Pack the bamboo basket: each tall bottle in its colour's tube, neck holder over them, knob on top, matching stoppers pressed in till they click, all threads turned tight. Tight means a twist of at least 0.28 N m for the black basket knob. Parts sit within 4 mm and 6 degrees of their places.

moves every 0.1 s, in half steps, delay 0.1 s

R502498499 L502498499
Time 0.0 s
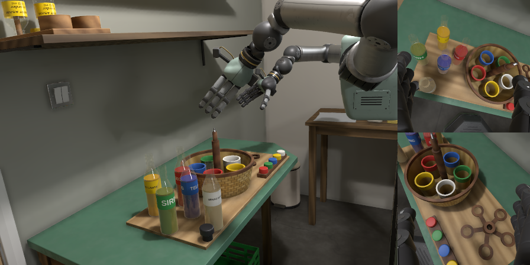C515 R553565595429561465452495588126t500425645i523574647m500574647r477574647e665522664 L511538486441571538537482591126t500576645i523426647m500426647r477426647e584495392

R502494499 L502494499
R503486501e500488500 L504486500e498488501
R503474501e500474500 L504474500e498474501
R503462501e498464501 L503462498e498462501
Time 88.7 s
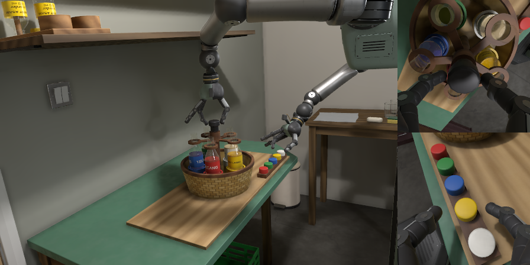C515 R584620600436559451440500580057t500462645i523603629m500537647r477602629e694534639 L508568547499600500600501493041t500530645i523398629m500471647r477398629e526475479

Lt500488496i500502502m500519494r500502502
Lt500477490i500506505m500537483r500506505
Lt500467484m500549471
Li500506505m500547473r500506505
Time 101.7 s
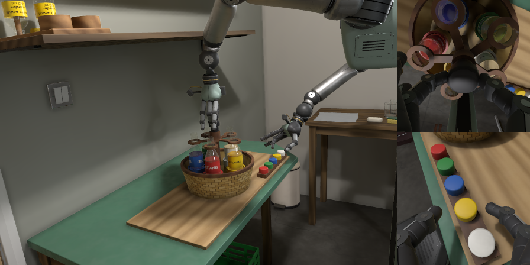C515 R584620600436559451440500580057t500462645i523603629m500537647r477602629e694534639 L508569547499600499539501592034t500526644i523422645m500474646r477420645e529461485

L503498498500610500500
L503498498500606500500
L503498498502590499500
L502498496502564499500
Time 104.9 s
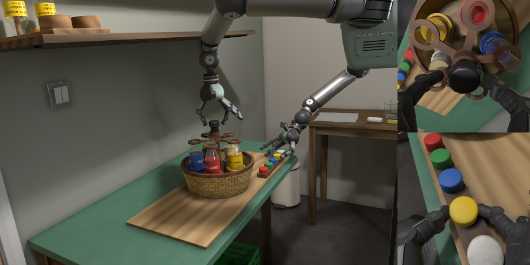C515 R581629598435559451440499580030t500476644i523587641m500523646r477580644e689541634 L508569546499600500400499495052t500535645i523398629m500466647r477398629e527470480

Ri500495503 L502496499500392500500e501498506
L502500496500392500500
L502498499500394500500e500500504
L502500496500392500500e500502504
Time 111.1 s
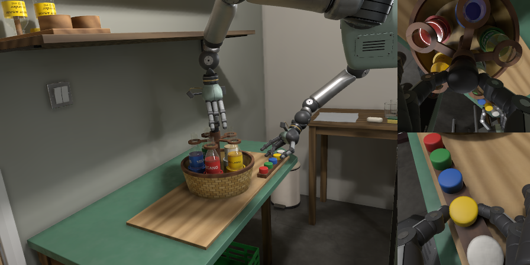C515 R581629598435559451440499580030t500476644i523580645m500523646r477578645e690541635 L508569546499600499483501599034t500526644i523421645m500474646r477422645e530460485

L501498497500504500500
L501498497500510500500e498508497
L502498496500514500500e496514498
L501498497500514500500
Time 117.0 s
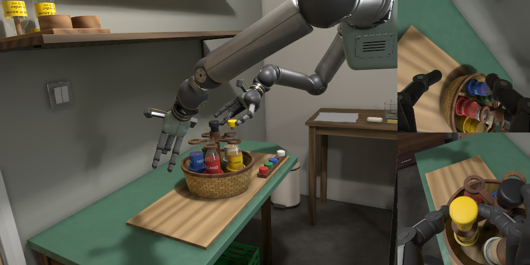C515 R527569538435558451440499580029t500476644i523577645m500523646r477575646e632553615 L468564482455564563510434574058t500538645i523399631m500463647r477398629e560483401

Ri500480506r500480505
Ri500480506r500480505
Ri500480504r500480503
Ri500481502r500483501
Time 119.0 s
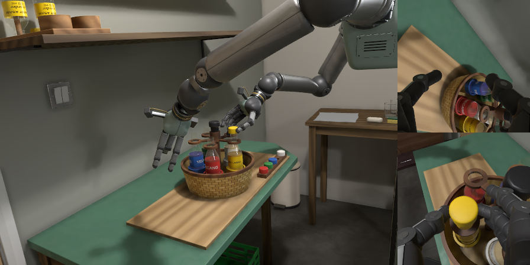C515 R527576537434557451440499580029t500476644i523538653m500523646r477537652e636555614 L469564482455564563510434574058t500538645i523399631m500463647r477398629e560483401

R504532502
R504536502
R504540502
hold
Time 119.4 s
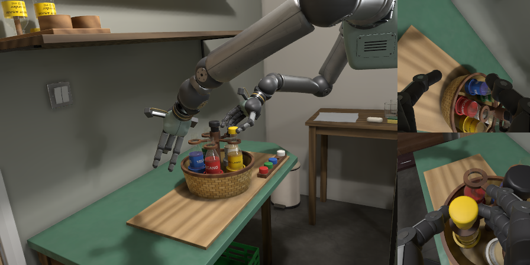C515 R527576538434556451440499580029t500476644i523538653m500523646r477537652e637556614 L469564482455564563510434574058t500538645i523399631m500463647r477398629e559483401

hold
R503524501e495496503
R503512501
R503500501
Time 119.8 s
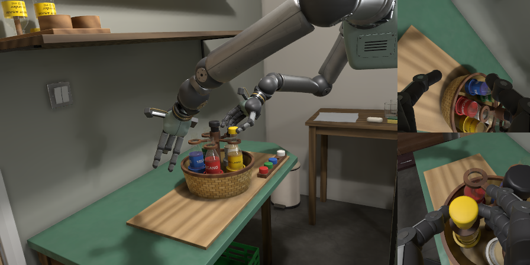C515 R527576538434557451440499580029t500476644i523538653m500523646r477537652e636555614 L469564482455564563510434574058t500538645i523399631m500463647r477398629e559483401

R503490501
R503488501
hold
hold
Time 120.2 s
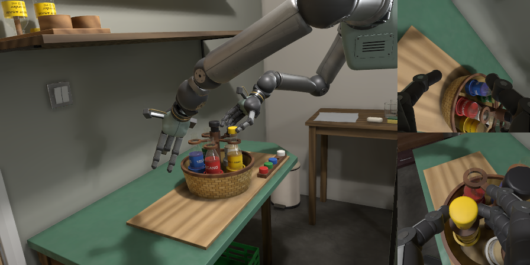C515 R526575538435559452440499580029t500475644i523538653m500523646r477537652e635555615 L468564482455564563510434574058t500538645i523399631m500463647r477398629e560483401

hold
Rt500524490i500495498m500460478r500494498
Rt500485500m500503499
Rt500477499i500495498m500513500r500494498
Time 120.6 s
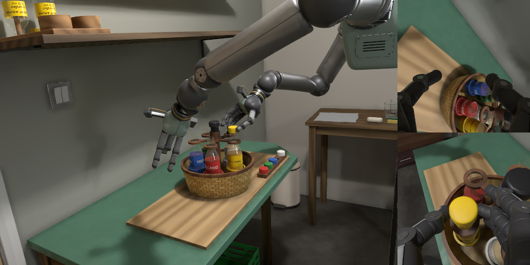C515 R527575538435559452440499580030t500475644i523535652m500523646r477533651e635554615 L468564482455564563510434574058t500538645i523399631m500463647r477398629e560483401

Rt500477498i500495498r500494497
Rt500485499i500495497m500515501r500494497
Rt500500501i500495497m500508501
Rt500507502i500495497m500502501r500498499
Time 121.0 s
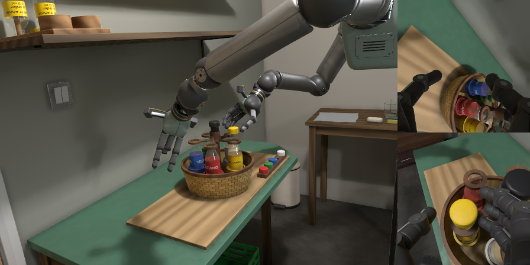C515 R527574538435558451440499580065t500453643i523528649m500536646r477526647e635554615 L468564482455564563510434574058t500538645i523399631m500463647r477398629e560483401

Rt500508501m500499500
Rt500506501m500498500
hold
hold
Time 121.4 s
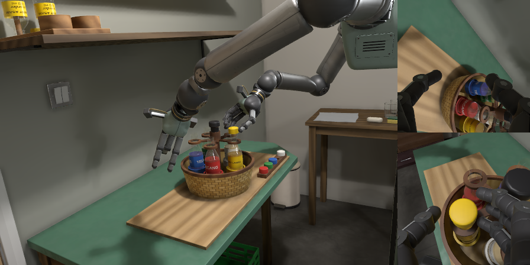C515 R527575538435559451440499580058t500461645i523525646m500537647r477525647e635554615 L468564482455564563510434574058t500538645i523399631m500463647r477398629e560483401

hold
R509482504
R515464510
R516460512
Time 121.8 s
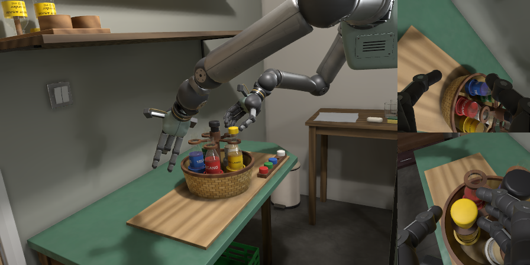C515 R528572538435558452440499580057t500462645i523524646m500536647r477525647e635554615 L468564482455564563510434574058t500538645i523399631m500463647r477398629e560483401

R515466510
R508478507
hold
hold
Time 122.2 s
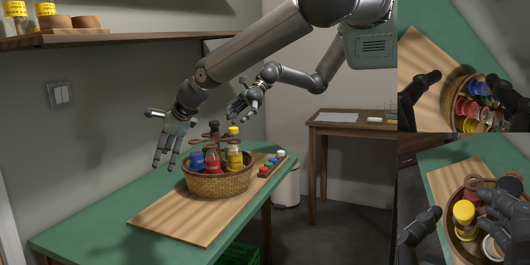C515 R530566540435558452440499580056t500462645i523524646m500536647r477525647e634553617 L468564482455564563510434574058t500538645i523399631m500463647r477398629e560483401

hold
R517500522502498499500t500501500i500532504m500499500r500531503
R534504547501498497500t500504499i500577484m500494499r500577483
R548518563501498497500t500501500i500571480m500499500r500571480
R554538566502498496500i500544479r500544479
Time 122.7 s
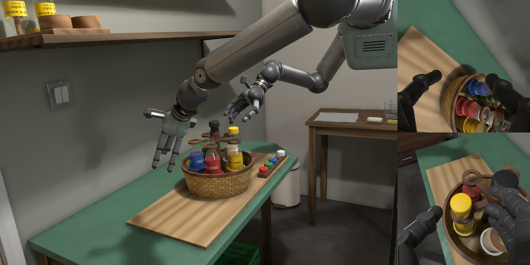C515 R532567544436559451439499579054t500463645i523559650m500535646r477558650e637552621 L468564482455564563510434574058t500538645i523399631m500463647r477398629e560483401

R555558559502496496500i500515489
R555574547502494496500r500505496e573494530
R553586539504496495500e565494520
R550592531506496494500
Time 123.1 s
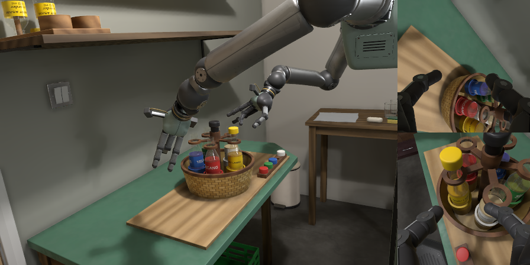C515 R544579557439562451437500578054t500463645i523602629m500535647r477602629e653551629 L468564482455564563510434574058t500538645i523399631m500463647r477398629e560483401

R549598525504494495500
R547596521502496496500
R542596517502498496500
R540594514502496496500
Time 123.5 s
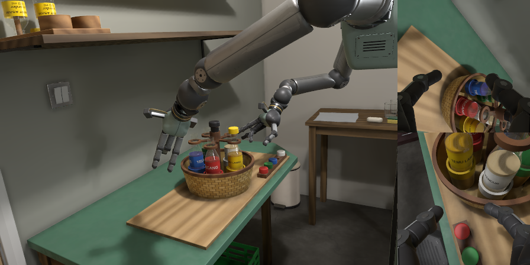C515 R554600562443566451434500575054t500463645i523602630m500535647r477603629e665551629 L468564482455564563510434574058t500538645i523399631m500463647r477398629e560483401

R535584508502496496500
R524566505
R513536502
hold
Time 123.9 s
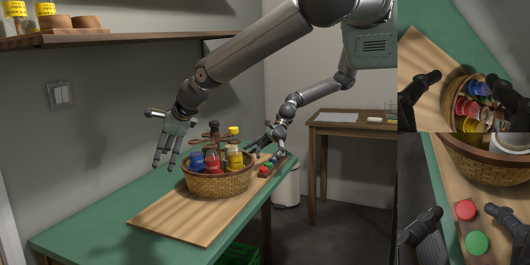C515 R561618564446568450432500574054t500463645i523602630m500535647r477603629e669553626 L468564482455564563510434574058t500538645i523399631m500463647r477398629e560483401

R503500501
hold
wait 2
R496516498t500504500m500497500
R490536494502502499500t500505500m500495500
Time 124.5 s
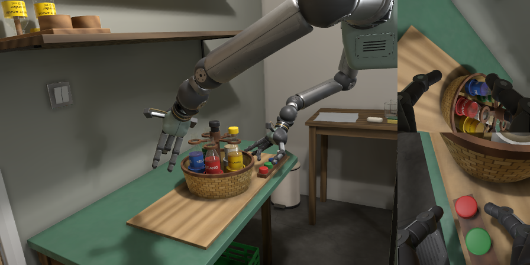C515 R561620564446568451433500574054t500463645i523602630m500535647r477603629e670553626 L468564482455564563510434574058t500538645i523399631m500463647r477398629e560483401

R488540491t500505500m500495500
R491532492t500505500m500495500
R495518496t500505500m500495500
Rt500505500m500495500e493498504
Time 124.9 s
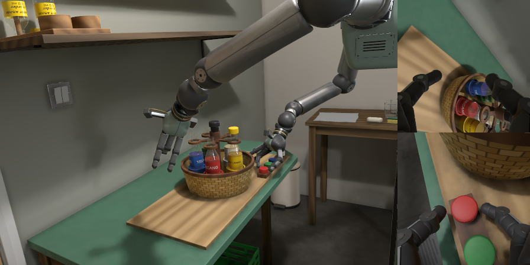C515 R559628563446569452433500574044t500468645i523602630m500530647r477603629e666556622 L468564482455564563510434574058t500538645i523399631m500463647r477398629e560483401

Rt500505500m500495500
R503498501t500505500m500495500
Rt500506500m500495500
Rt500507498m500490497r500499501
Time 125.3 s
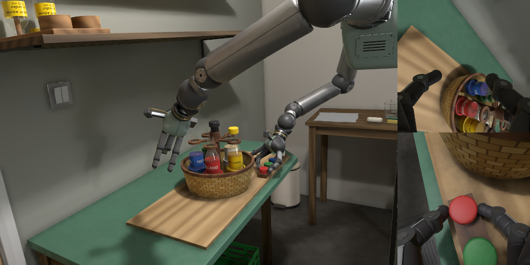C515 R559628562446569452433500574034t500473645i523602630m500525647r477603629e666555622 L468564482455564563510434574058t500538645i523399631m500463647r477398629e560483401

Rt500519493i500498502m500471488r500497503
Rt500529486i500495504m500456475r500494505
Rt500532484i500492506m500454472r500493506
Rt500532484i500493505m500453472r500494505
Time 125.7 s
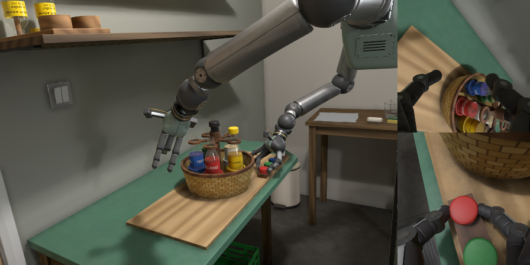C515 R558628562446569452433500574030t500476644i523598633m500523646r477599633e666556622 L468564482455564563510434574058t500538645i523399631m500463647r477398629e560483401

Rt500531485i500493505r500494505
Ri500493504r500494505
Ri500493504
R503492501i500493504r500496502
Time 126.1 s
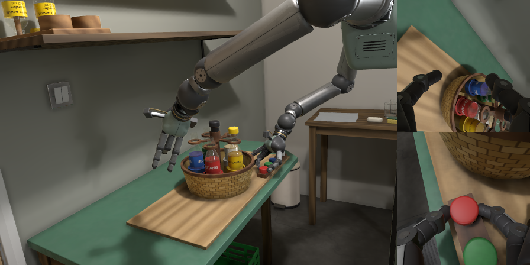C515 R559628562446569452433500574030t500476644i523589639m500524646r477591638e666556622 L468564482455564563510434574058t500538645i523399631m500463647r477398629e560483401

R503484501i500493504
R503474501i500493504
R504458502i500494503
R504434511501498502500
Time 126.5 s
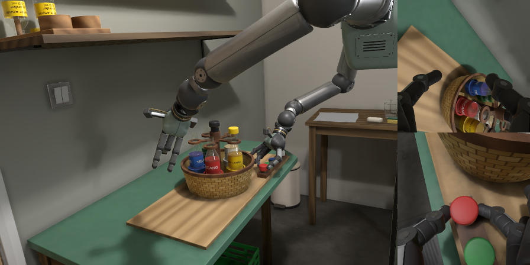C515 R559624562446569452433500575030t500476644i523581644m500524646r477584643e666555623 L468564482455564563510434574058t500538645i523399631m500463647r477398629e560483401

R502410520500496500500
R491398517500492500500
R478396506498490501500
R465398495500488500500
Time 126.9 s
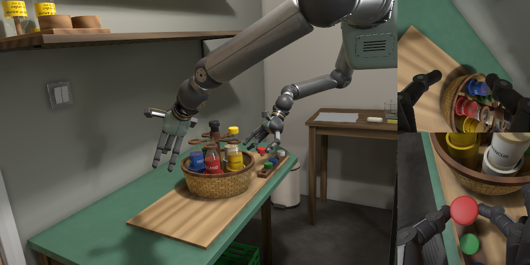C515 R557605565447569450430499572030t500476644i523579645m500524646r477584643e666550630 L468564482455564563510434574058t500538645i523399631m500463647r477398629e560483401

R456398488500486500500e415478521
R450400481500484500500e401474513
R447406475500482500500
R442410471500478500500
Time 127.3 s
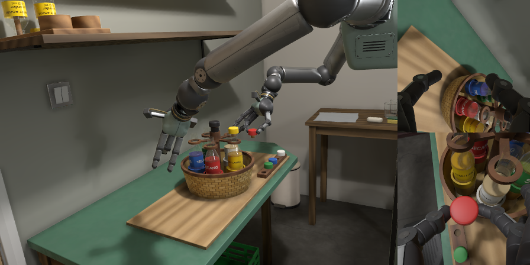C515 R547583562453569445423499564030t500476644i523579645m500524646r477584643e650546634 L468564482455564563510434574058t500538645i523399631m500463647r477398629e560483401

R438416464500478500500
R434424457500480500500
R429432449500480500500e380444472
R427448441500482500500e385436469
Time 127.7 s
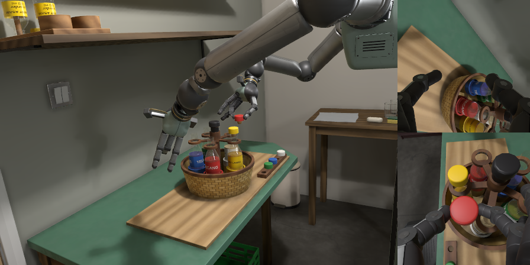C515 R533566553462569438414499551030t500476644i523579645m500524646r477584643e626539631 L468564482455564563510434574058t500538645i523399631m500463647r477398629e560483401

R425466435500486500500e399446452
R424490428500488500500
R427516429500490500500
R432536438500494500500
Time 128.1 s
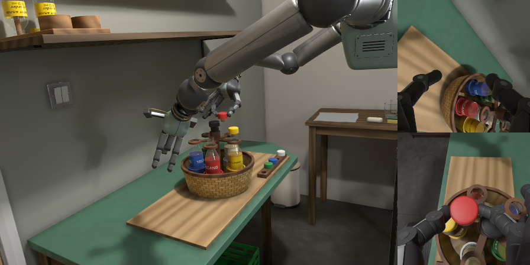C515 R515562538470569434409500541030t500476644i523579645m500524646r477584643e603527621 L468564482455564563510434574058t500538645i523399631m500463647r477398629e560483401

R440540452499496503500
R466526473
hold
R505500504
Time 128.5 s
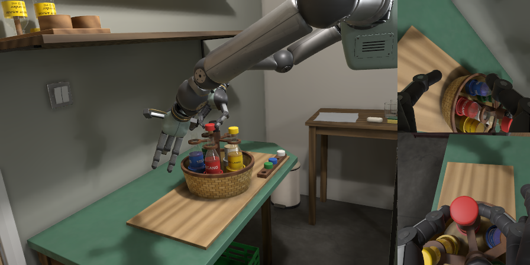C515 R504568529472569433408500538030t500476644i523579645m500524646r477584643e593523607 L468564481455564563510434574058t500538645i523399631m500463647r477398629e560483401

hold
hold
hold
R502500499
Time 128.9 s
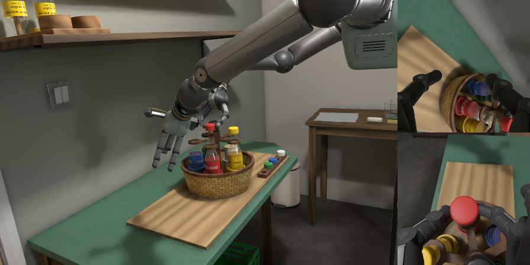C515 R505568530471569433408499539030t500476644i523579645m500524646r477584643e593524607 L468564482455564563510434574058t500538645i523399631m500463647r477398629e560483401

hold
R503498501
hold
hold
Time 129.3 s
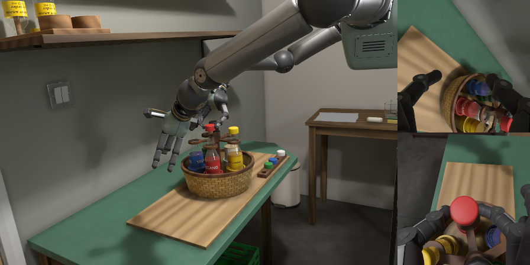C515 R504569529471569433408499539030t500476644i523579645m500524646r477584643e593524607 L468564482455564563510434574058t500538645i523399631m500463647r477398629e560483401

hold
Ri500496501m500453471r500504498
Ri500488504r500507496
Ri500480506r500492504
Ri500480505r500481509
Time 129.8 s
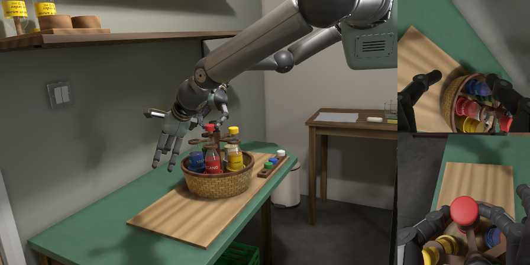C515 R504569529471569433408499539030t500476644i523571647m500524646r477587641e593523607 L468564482455564563510434574058t500538645i523399631m500463647r477398629e560483401

Ri500480504r500481509
Ri500480502r500491504
Ri500483501
Ri500487500r500501499
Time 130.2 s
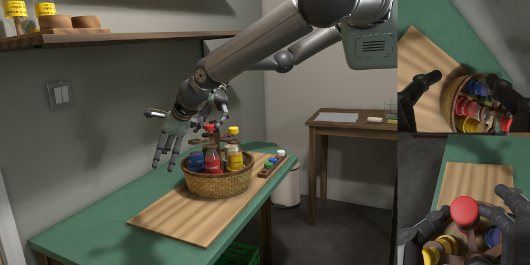C515 R504569529471569433408499539030t500476644i523546652m500524646r477565652e593523607 L468564482455564563510434574058t500538645i523399631m500463647r477398629e560483401

Ri500490499
hold
hold
hold
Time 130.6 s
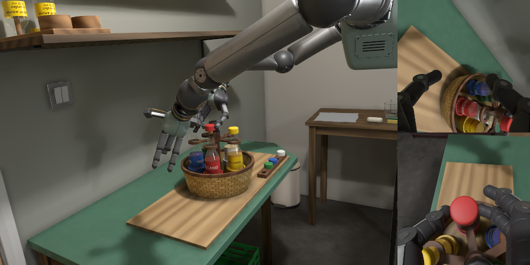C515 R504569529471569433408499539030t500476644i523534651m500524646r477566651e593523607 L468564482455564563510434574058t500538645i523399631m500463647r477398629e560483401

hold
R505496501
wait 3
Ri500495498r500507496
Rr500492502
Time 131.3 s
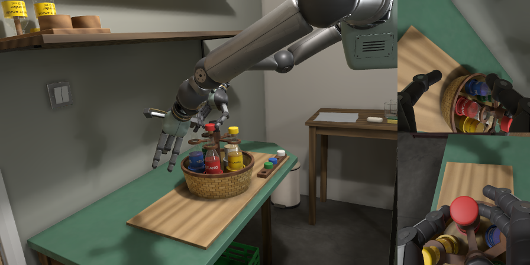C515 R505568530471569433408499539030t500476644i523533651m500524646r477566651e593524607 L468564482455564563510434574058t500538645i523399631m500463647r477398629e560483401

Ri500495497r500485503
Ri500495497r500482504
Rr500488502
Rr500491500
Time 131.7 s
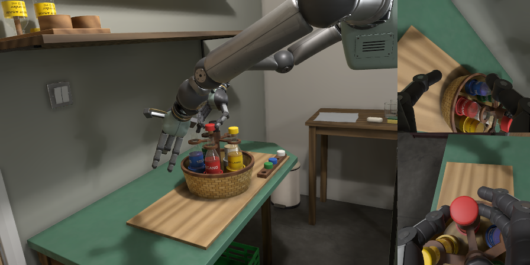C515 R505568530471569433408499539030t500476644i523526648m500524646r477552654e593524607 L468564482455564563510434574058t500538645i523399631m500463647r477398629e560483401

Rr500493500
Rr500494499
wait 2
Rr500497498
Rr500493499
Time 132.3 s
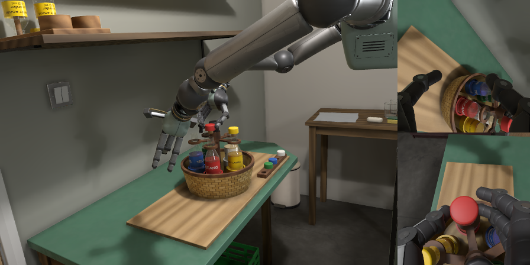C515 R505568529471569433408499539030t500476644i523525647m500524646r477542653e593524607 L468564482455564563510434574058t500538645i523399631m500463647r477398629e560483401

Rr500492498
Rr500492498
Rr500493498
Rr500493498
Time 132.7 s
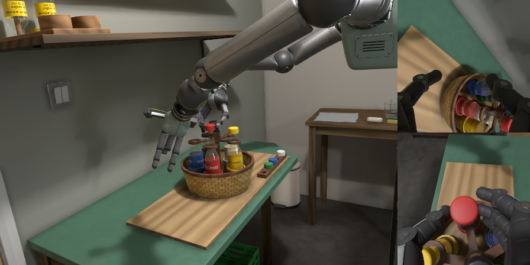C515 R505568529471569433408499539030t500476644i523525647m500524646r477533650e593524607 L468564482455564563510434574058t500538645i523399631m500463647r477398629e560483401

Rr500494497
hold
hold
R501510502
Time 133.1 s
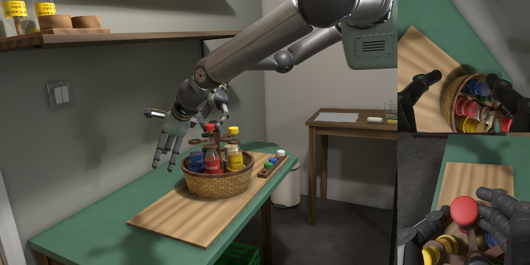C515 R505568529471569433408499539030t500476644i523525647m500524646r477526647e593524607 L468564482455564563510434574058t500538645i523399631m500463647r477398629e560483401

R498522501
R499526498
R502522499
R505520501
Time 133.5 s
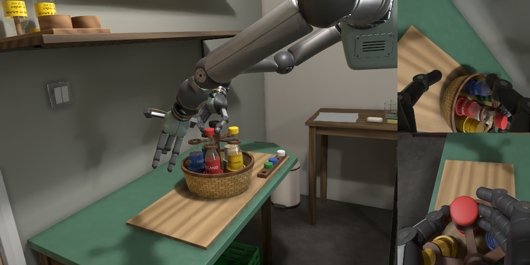C515 R504573529471569433408499539030t500476644i523525647m500524646r477526647e593524606 L468564482455564563510434574058t500538645i523399631m500463647r477398629e560483401

R505520501
R503518501
R504526502
R504534502
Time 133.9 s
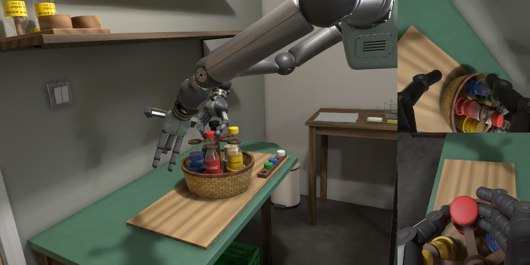C515 R504575529471568433408499539029t500476644i523525647m500524646r477526647e594526605 L469563482455564563510434574058t500538645i523399631m500463647r477398629e560483401

R504540502
R504540502
hold
hold
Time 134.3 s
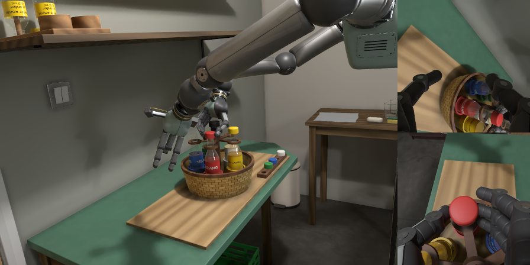C515 R504576529470567432408498539029t500476644i523525647m500523645r477526647e594526605 L469564482455564563510434574058t500538645i523399631m500463647r477398629e559483401

hold
R505524501
R505512501
R505500501
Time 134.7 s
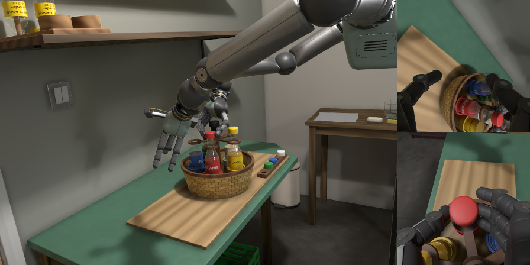C515 R504576529470567432408499539029t500476644i523525647m500523645r477526647e593526605 L469564482455564563510434574058t500538645i523399631m500463647r477398629e559483401

R505490501
R504488500
hold
hold
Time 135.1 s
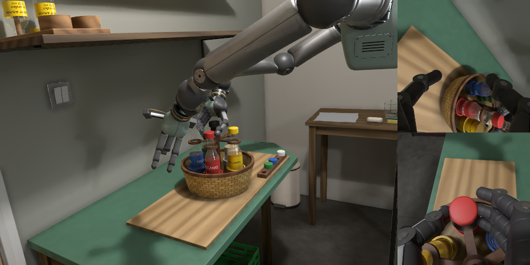C515 R504575529471569433408500539029t500475644i523525647m500523645r477526647e593526605 L468564482456564563510434574058t500538645i523399631m500463647r477398629e560483401

hold
R504494502500500500500t500521492m500464482r500499500
Rt500482500m500508500
R503496501t500477499m500512500
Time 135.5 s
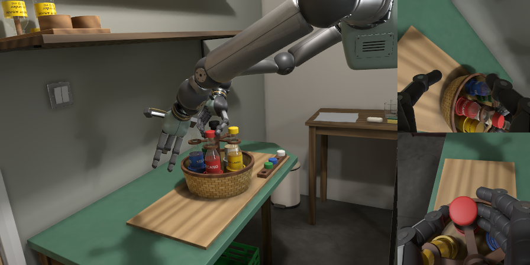C515 R504575529471569433408499539030t500474644i523525647m500522645r477526647e593525605 L468564482455564563510434574058t500538645i523399631m500463647r477398629e560483401

Rt500477498m500513500
Rt500489499m500514500
Rt500502501m500507501
Rt500507502m500502501
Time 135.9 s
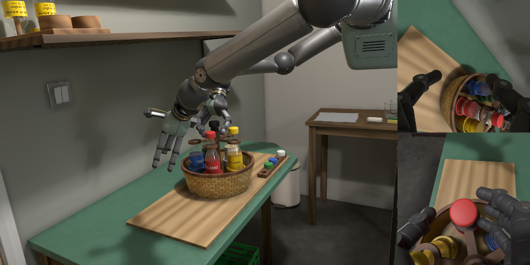C515 R504574529471569433408499539065t500454643i523525647m500536645r477525647e593525605 L468564482455564563510434574058t500538645i523399631m500463647r477398629e560483401

Rt500507502
Rt500505501
hold
hold
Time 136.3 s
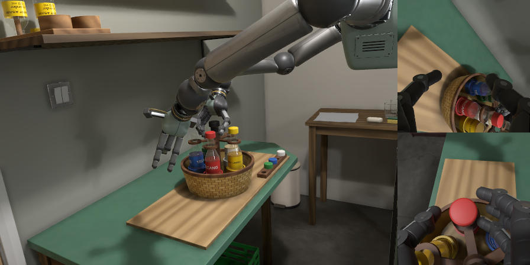C515 R504574529471569433408499539058t500461645i523525647m500537646r477525647e593525605 L468564482455564563510434574058t500538645i523399631m500463647r477398629e560483401

hold
R507482508
R509464516
R510458517
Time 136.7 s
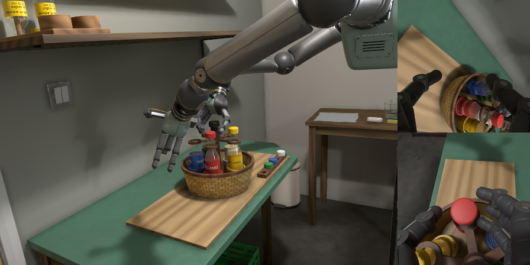C515 R504572530471569433408499539057t500462645i523525647m500537646r477525647e593525606 L468564482455564563510434574058t500538645i523399631m500463647r477398629e560483401

R509466516
R507478508
hold
hold
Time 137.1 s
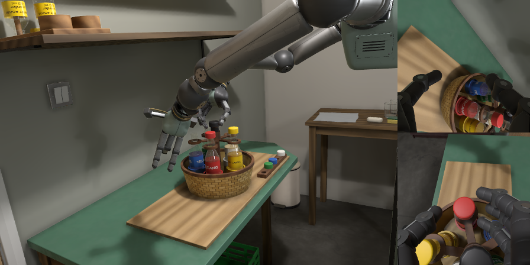C515 R505566532471569433408499539057t500462645i523525647m500537646r477525647e594523609 L468564482455564563510434574058t500538645i523399631m500463647r477398629e560483401

hold
R532482528498504501500t500501500i500531503m500499500r500531503
R564468555498508501500t500504500i500577483m500494500r500577483
R584474569498510501500t500501500i500571480m500499500r500571480
